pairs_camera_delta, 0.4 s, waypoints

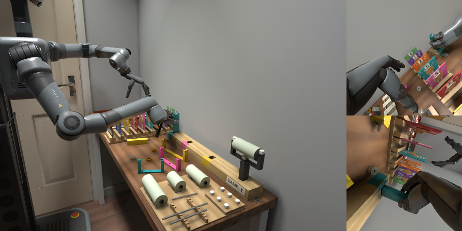R 9 29 1193, 75 21 63, -57 -27 78, 16, tips 17 31 123, 25 64 125, 6 63 124, -14 43 56. L -209 -118 1307, -1 96 29, -95 8 -30, 96, tips 17 13 122, 29 -106 123, 6 -107 125, -18 -107 121. Base. Camera 476, 2 -96 -29

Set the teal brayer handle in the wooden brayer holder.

R: position x=+1 y=+2 z=-3 rotation rx=-0.2 ry=+0.0 rz=+0.1 grip=-15 thumb thumb_x=+4 thumb_y=+26 thumb_z=-10 index index_x=-1 index_y=-14 index_z=-5 middle middle_x=+0 middle_y=-13 middle_z=-6 ring ring_x=+0 ring_y=+0 ring_z=+0 | L: position x=+1 y=+0 z=+0 | base forward=+0 left=+0 turn_left=+0.0
